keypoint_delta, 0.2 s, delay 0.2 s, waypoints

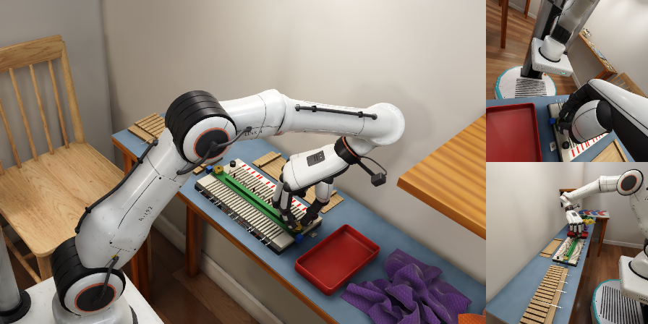R 201 870 893, 0 100 -1, -100 0 -3, 9, tips 22 52 177, 34 82 178, 9 82 178, -14 57 94, -30 55 85. Base. Camera 936, 5 62 78, 100 -8 0

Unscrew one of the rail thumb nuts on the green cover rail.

R499505499505500504496500504t500500500i500499500m500500500r500500500l501500499 B500500500
